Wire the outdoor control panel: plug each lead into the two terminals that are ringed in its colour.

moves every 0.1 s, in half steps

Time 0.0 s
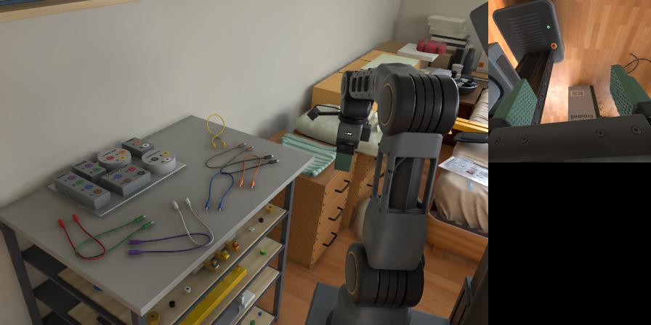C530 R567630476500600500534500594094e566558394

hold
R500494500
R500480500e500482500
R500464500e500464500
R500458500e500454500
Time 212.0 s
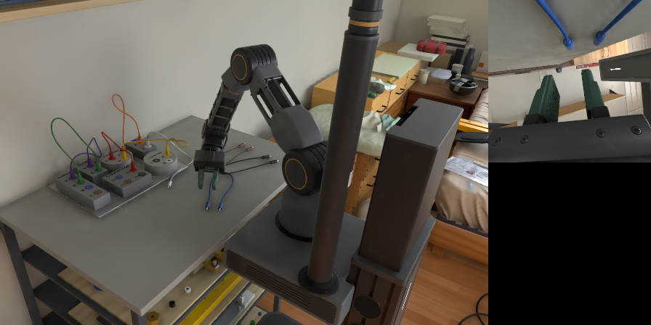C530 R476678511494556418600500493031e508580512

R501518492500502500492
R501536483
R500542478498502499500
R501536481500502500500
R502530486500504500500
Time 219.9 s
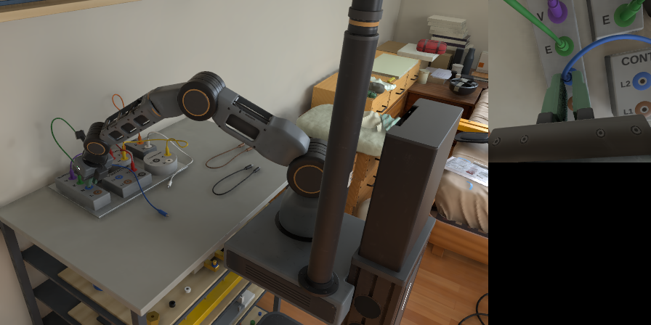C530 R387675510463588529562500579011e477590478

R500510500
R503510497
R506510496
R506506496
R506506496
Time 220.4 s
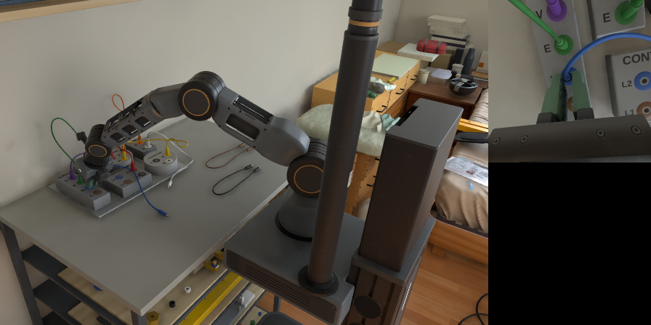C530 R387676510462588530562500579011e477589477

hold
hold
hold
R503510497
R505514498
R505520498
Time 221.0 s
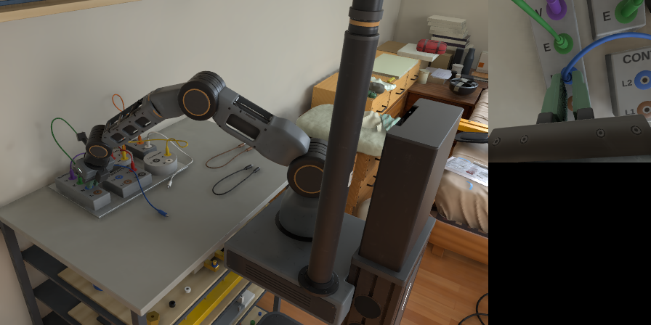C530 R387677510462587530562500579011e477589477

R505524498
R505526498
R507530499
R505526498
R507528499
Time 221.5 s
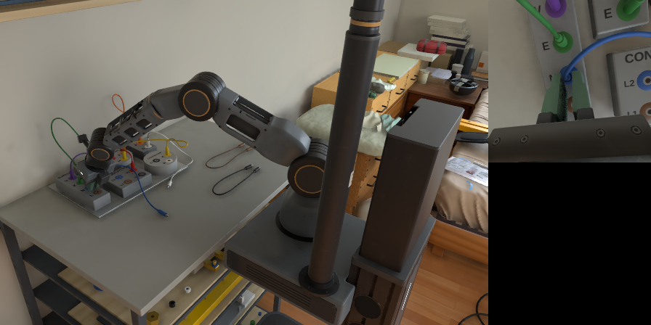C530 R387678510461587530562501579011e477590477

R507532499
hold
R506534500
hold
hold
R502516501500502496500
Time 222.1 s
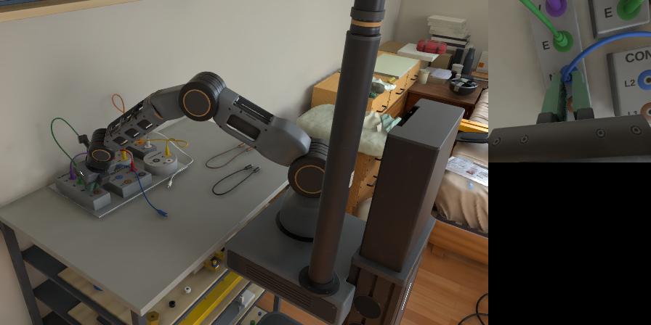C530 R388678510460586531561501579011e477590477

R499502502501502498500
R499496502500500500500
R499494502
R499492502
hold
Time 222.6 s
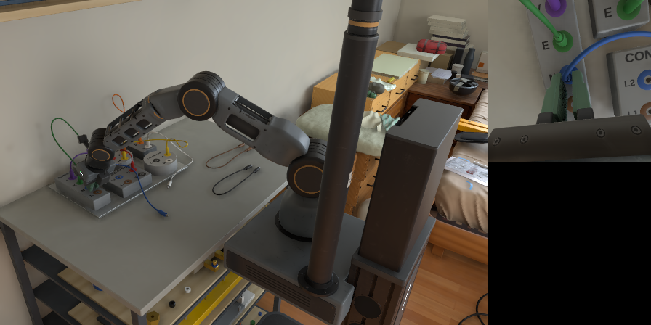C530 R388678510461587531562500579011e477589477

hold
R500500500500500500500
hold
hold
hold
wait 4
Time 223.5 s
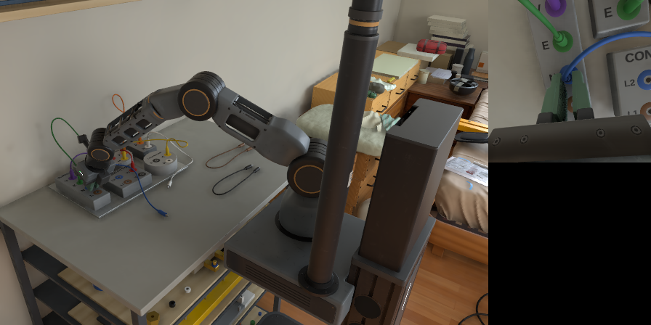C530 R388678510461587530562500579011e477589477

R500500500500500500510
R500500500500500500509
hold
hold
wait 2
R500496500
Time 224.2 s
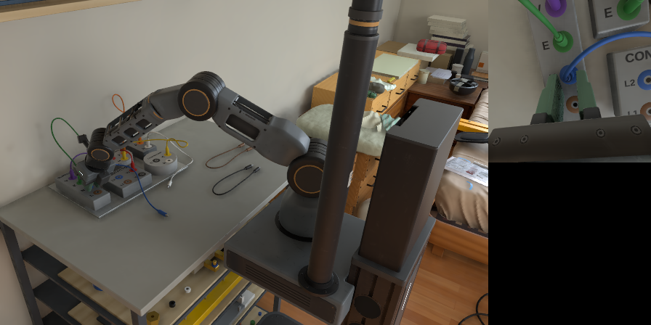C530 R388678510461587530562500579020e477589477

R503482499502500501500
R509464499501502503500
R523442503496504498500
R542428513487510495511
R570430529474522489500
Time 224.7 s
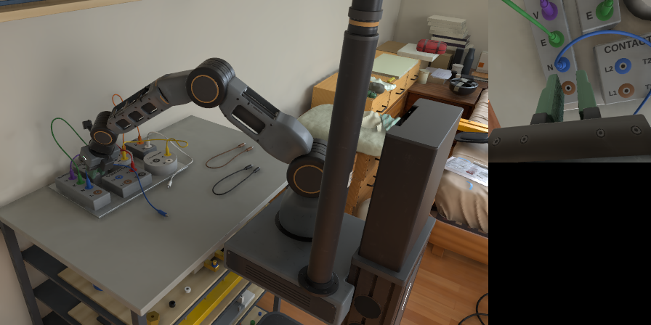C530 R394665511464589528566503575020e482581477

R595444543459532483500
R601460548451538478500
R601472548447540476500
R598480547445542475500
R593488547445542477500
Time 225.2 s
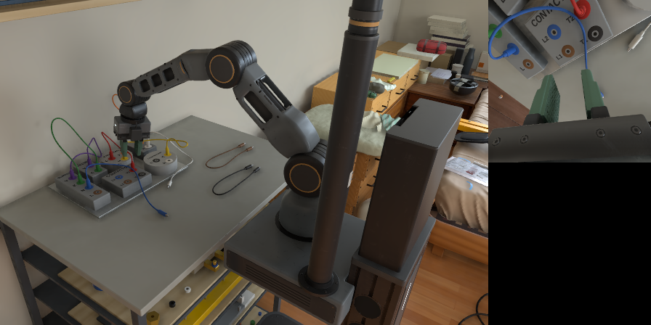C530 R420656524487599494589514543031e493573487

R595498548443542476500
R593508547445540475500
R591532546447540476500
R581556540449538477500
R552576526459532483500
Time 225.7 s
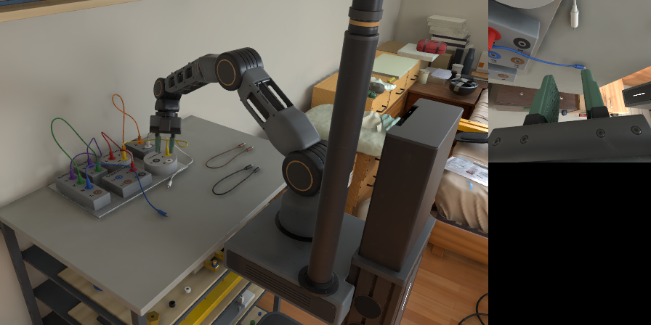C530 R442664535497587451600505503031e498581505

R526582511472522489500
R508566501486512492500
R503542499
R500516500500500500500
hold
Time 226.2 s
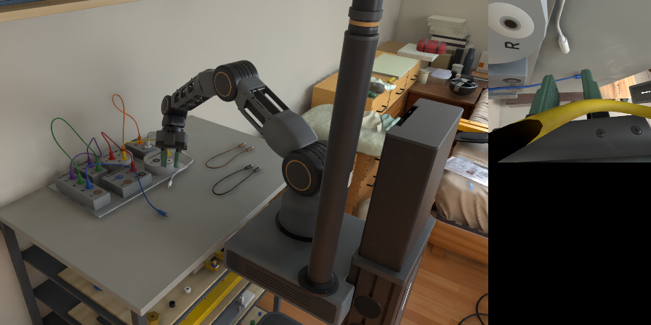C530 R444676536497582443600501495031e496591511

hold
R500500500
R498504499502500501492
R499516497507502499500
R497528497512504498500
R497530497512504498500
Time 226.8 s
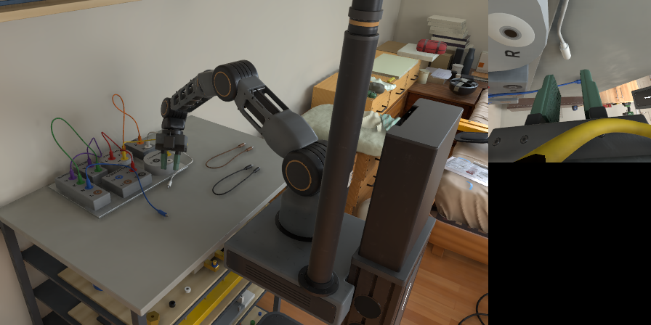C530 R444679535496585447600501494024e496591511

R499524497509502499500
R501512498
hold
R500500500502500501500
hold
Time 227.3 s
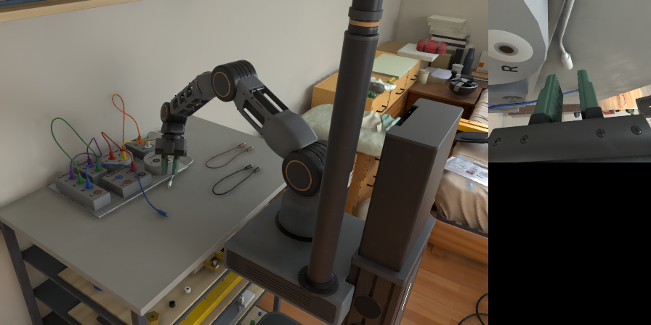C530 R443682535496587451600501493023e495591510

hold
hold
R500504500
R498510499
R499512497
R499512497
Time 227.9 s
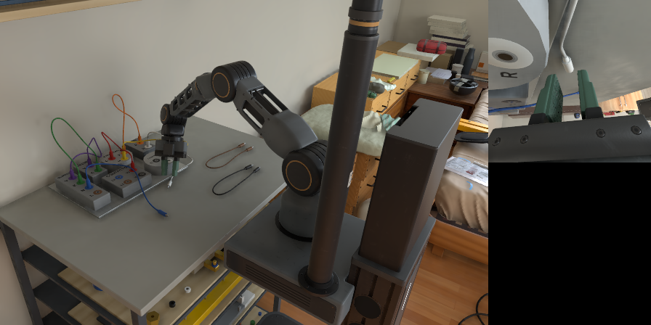C530 R443684535496587451600501493023e495592510

R499510497
R499512497
R499512497
R499512497
R499510497
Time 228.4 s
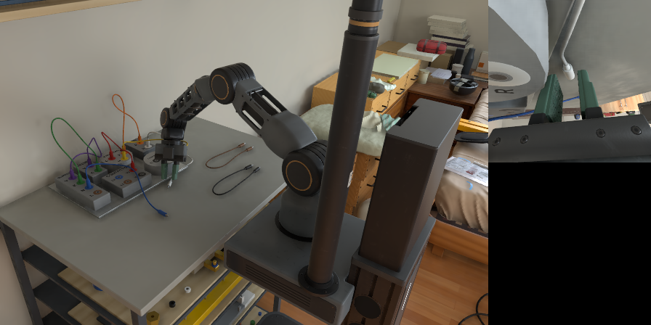C530 R443687534496587451600501493023e494593510

R501512498
R501512498
R498512499
R498508499
R498508499
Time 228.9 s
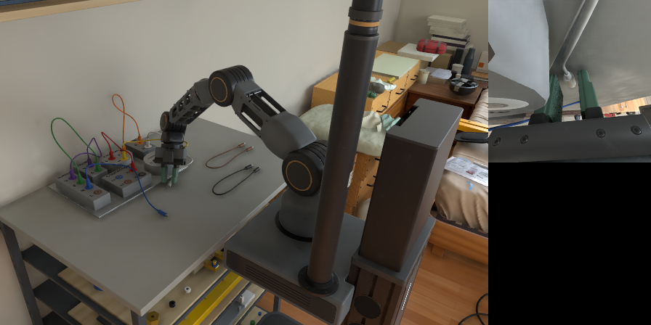C530 R443690534496587451600501493023e493595511

hold
hold
R501502498500500500477
hold
hold
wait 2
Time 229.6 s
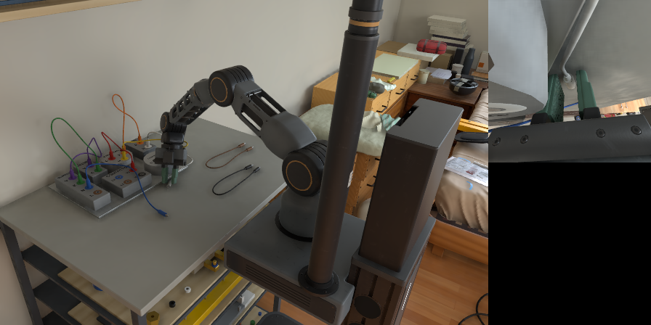C530 R443690533496587451600501493015e493595511

hold
hold
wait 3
R500490500
R500474500503500499500
R500458504518496494500
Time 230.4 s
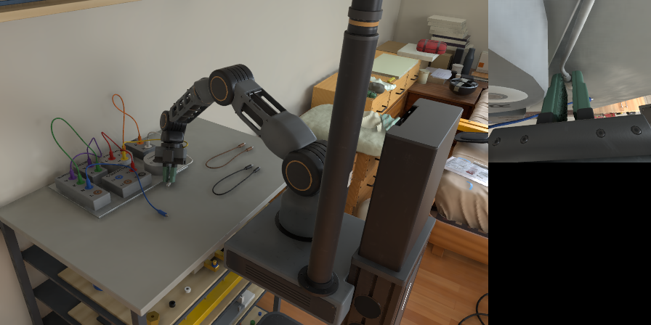C530 R443688533496587451600501493011e494593510

R502450510537490489500
R501450518555486488500
R502454527566482488500
R501458535570480492500
R496460542572476499500
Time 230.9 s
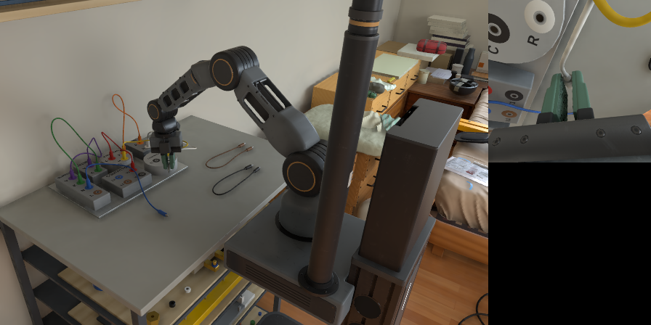C530 R443676539507600498600493504011e495578498

R492462551570472509500
R488464560566470514500
R484474569555470518500
R482490569541474521500
R489510547522482514500
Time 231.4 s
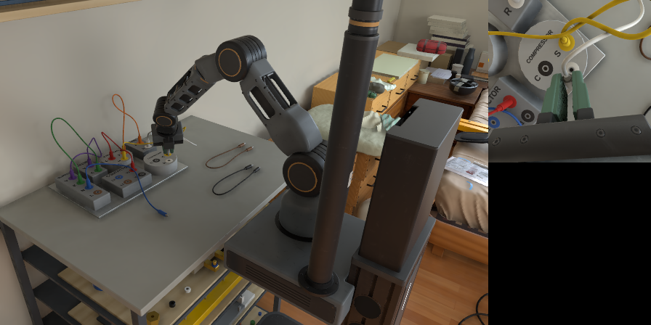C530 R440668555488587548596499527011e499571493

R495522522508492506500
R501518507
R501508503
hold
hold
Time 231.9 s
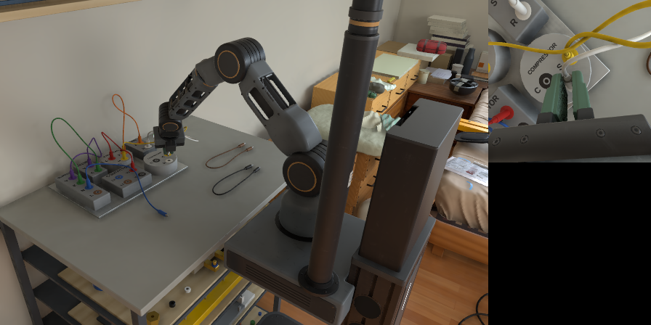C530 R439671557483584551595500530011e498573494

hold
R502512501
R502524501
R500524500
R500514500
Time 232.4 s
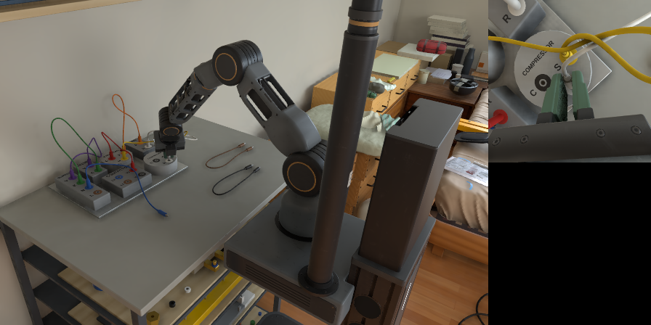C530 R439675557484585551595500530011e497574495

R500510500
R501510498
R500506496
R502504490
R503502486
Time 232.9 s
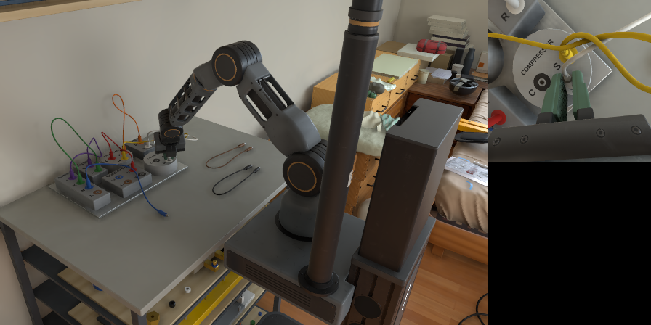C530 R439676557483584552595500530011e497575495

R505502483
R505504483
R504504484
hold
hold
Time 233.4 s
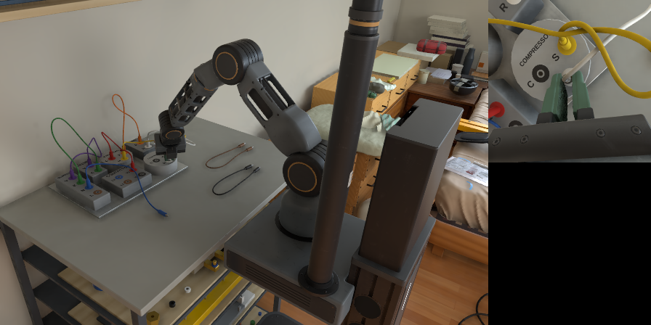C530 R440676554484584552595500530011e497573494

hold
hold
hold
R502508496
R502512496
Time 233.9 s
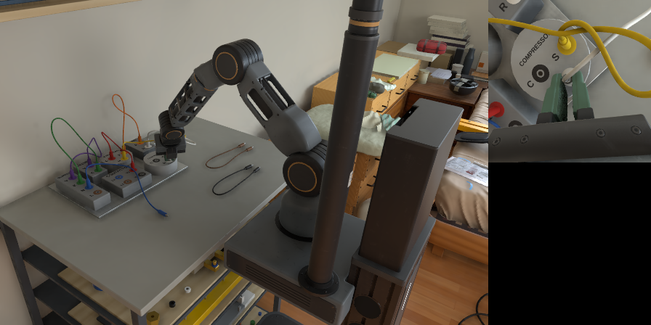C530 R440676554483584552595500530011e497573494

R503518497
R503520497
R503522497
R504520495
R504524495
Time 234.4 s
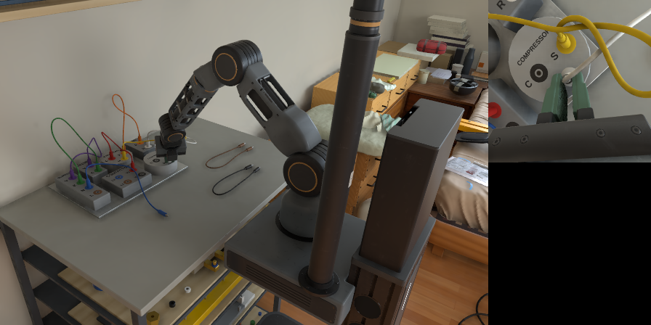C530 R440677554483583553595501530011e496574494

R503526497
R506528496
R506530496
hold
hold
hold
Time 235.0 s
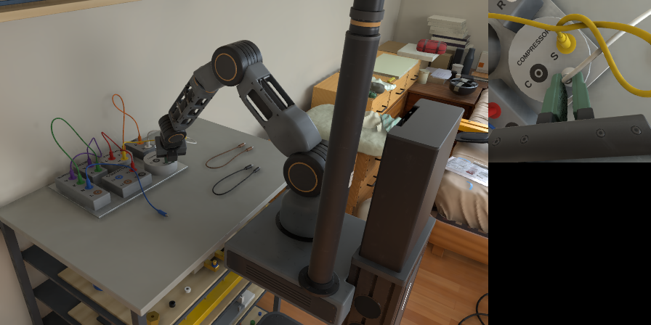C530 R440678554482583553595501530011e496574494

R503514499499500497500
R500502500503500499500
R500496500
R500494500
hold
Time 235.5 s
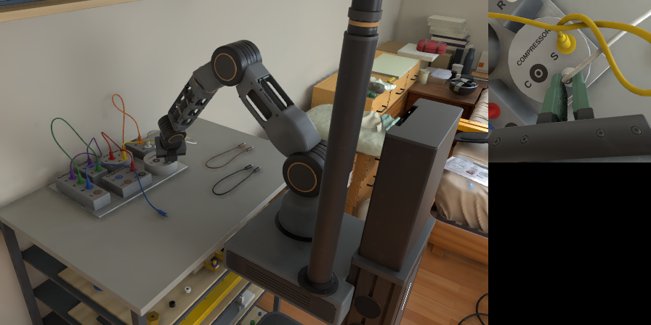C530 R440678554483583554595500530011e497574494

hold
R500500500
hold
R500500500500500500500
hold
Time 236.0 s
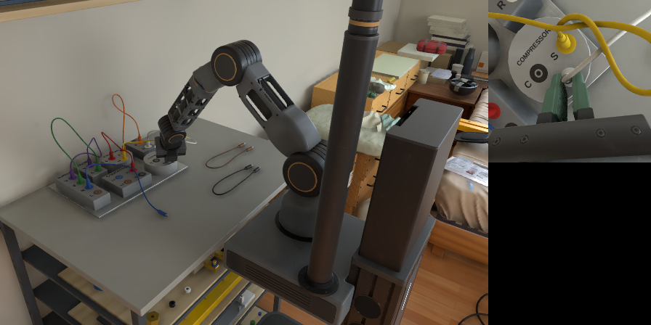C530 R440678554483583554595500530011e496574494

R500500500500500500510
R500500500500500500509
hold
hold
hold
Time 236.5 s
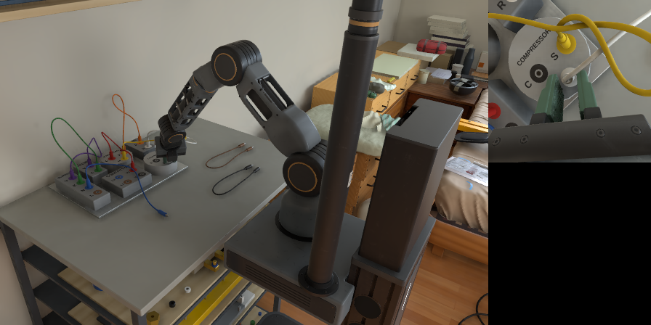C530 R440678554483583554595500530020e496574494

hold
R501494498
R502480494502500501500
R503458488
R505432478
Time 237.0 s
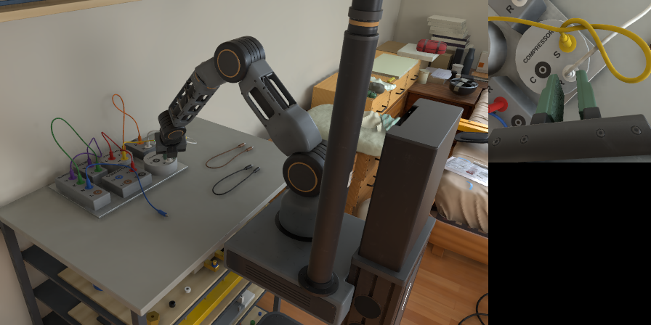C530 R441671552482582554595500530020e498571492

R506418466497500497511
R504420450489496491500
R500436437477490482500
R496452427466484473500
R490468414454480466500
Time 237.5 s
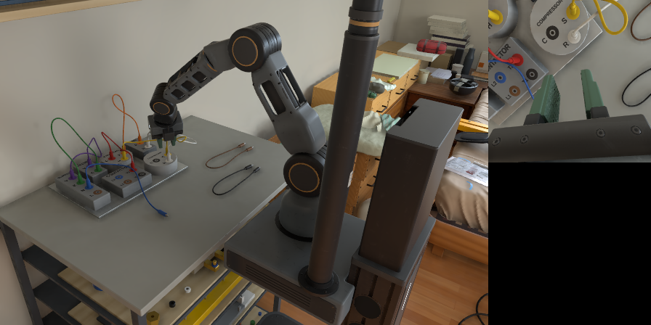C530 R441654537492592537592492539031e507561483

R487484406447476461500
R486498403443474459500
R488508404441472458500
R490516409441472458500
R492524414442474457500
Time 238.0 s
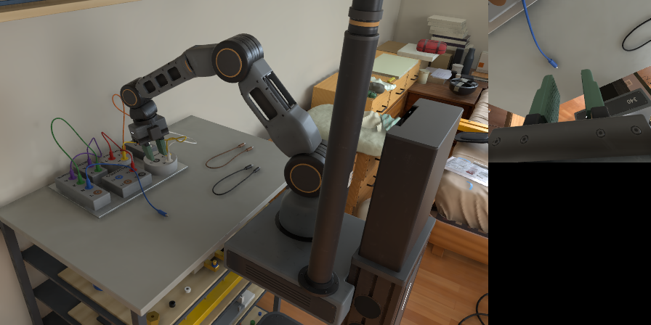C530 R439654512525596491575487564031e497568483

R494538420442474457500
R497556428442474457500
R504570439445476460500
R507582457452478465500
R510578476465484475500
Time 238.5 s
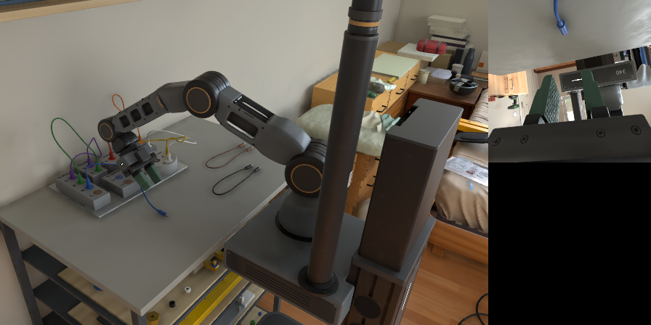C530 R439671497561569461556498583031e479592488

R509562489482492486500
R504536495495498496500
hold
R500504500
hold
hold
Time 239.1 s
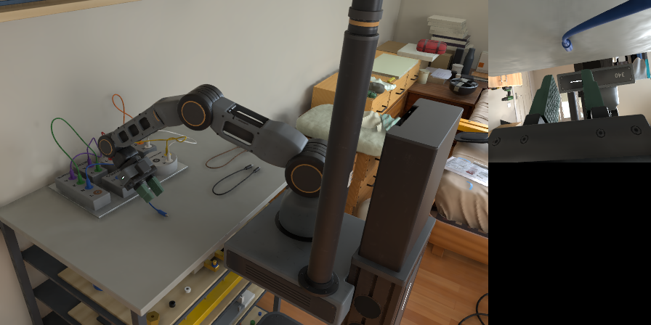C530 R440677496564565459554500584031e475602489

R507518499500500500492
R515538495
R516544493
R514540493500502500500
R511532494
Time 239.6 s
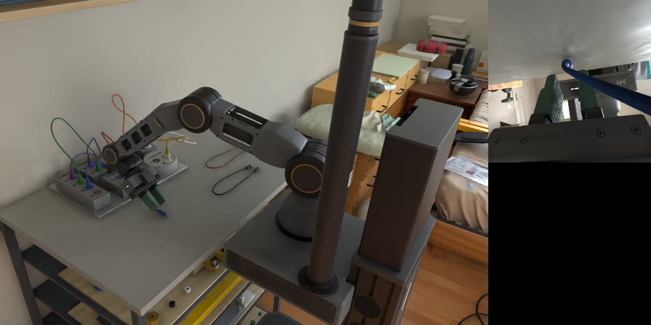C530 R443685495564565459554500584023e475604489

R510526496
R507514499
hold
R500502500
hold
R500502500500500500477
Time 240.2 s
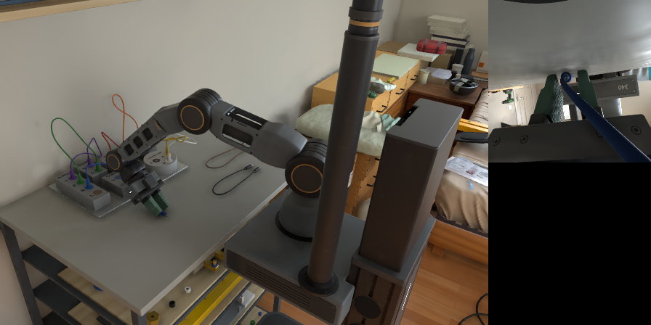C530 R444689494564565458555500584023e475605489

hold
hold
hold
hold
hold
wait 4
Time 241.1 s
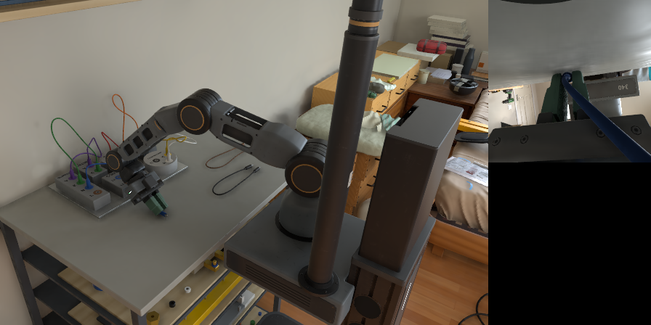C530 R444689494564565458555500584011e475605489

R500488500
R499472502
R497442503506498511500
R490420509514498523500
R474408522523496540500
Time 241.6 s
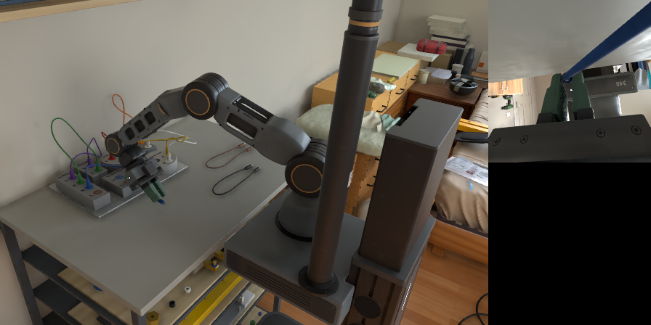C530 R443676495556574464554500584011e478594488

R456408538531494552500
R439426553535494558500
R427446561534494559500
R420466569536494560500
R413478574537494563500
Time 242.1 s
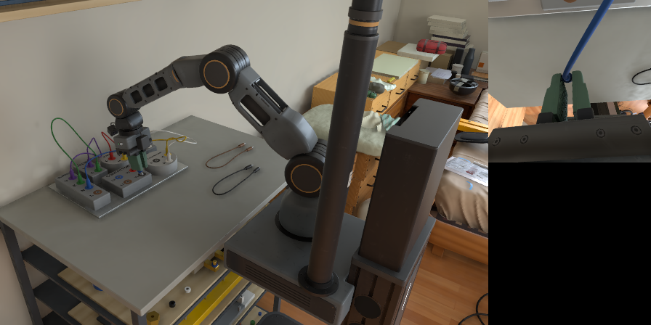C530 R425660510509599493548502588011e490575484

R407494578537492563500
R406508580534492559500
R422534567530496549500
R445556549521498537500
R473556523511498520500
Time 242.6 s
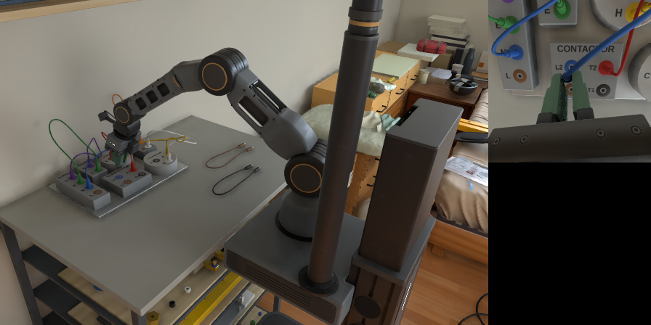C530 R405667526467593516544500590011e489577487

R490542509
R500524500501500503500
hold
hold
hold
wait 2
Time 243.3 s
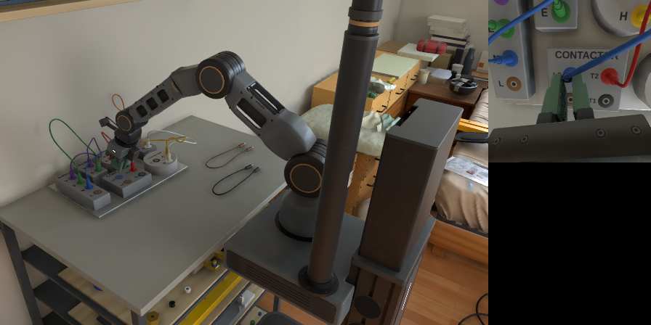C530 R405671527465592517543500590011e487580487

R502512501
R502524501
R502524501
R502516501
R502510501
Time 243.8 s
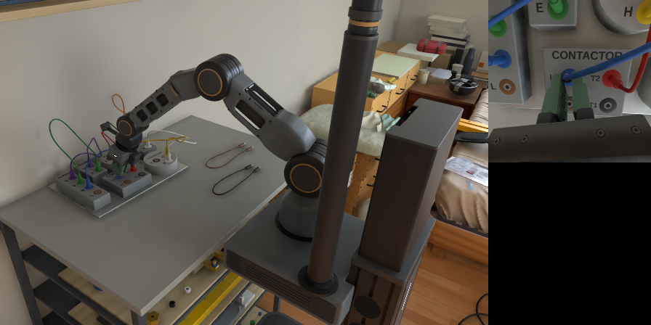C530 R405675527465592517543500590011e486581488

R500510500
R504508500
R508504497
R511504494
R513504495
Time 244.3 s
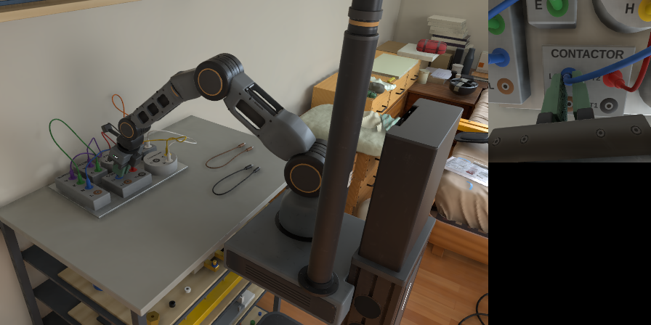C530 R406676526463591518543500590011e487581488

hold
hold
R504506500
hold
hold
